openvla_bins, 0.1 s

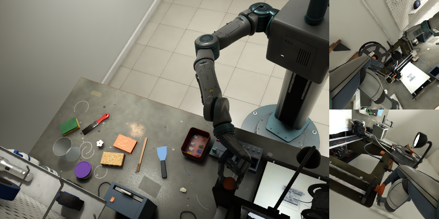R 190 210 821, -35 93 -14, 87 26 -42, 11, tips 13 23 122, 15 66 123, 7 32 75, -8 28 68, -17 30 58. L 503 -1 696, 21 48 85, 53 -79 32, 93, tips 15 10 122, 21 -103 119, 4 -105 123, -13 -106 119, -28 -102 98. Camera 2063, -21 -48 -85

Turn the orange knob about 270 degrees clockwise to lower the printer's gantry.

128 128 128 131 134 139 0 128 128 128 128 128 128 128 128 127 128 128 127 128 128 128 128 128 128 128 128 128 255 128 128 128 128 128 128 128 128 128 128 128 128 128 128 128
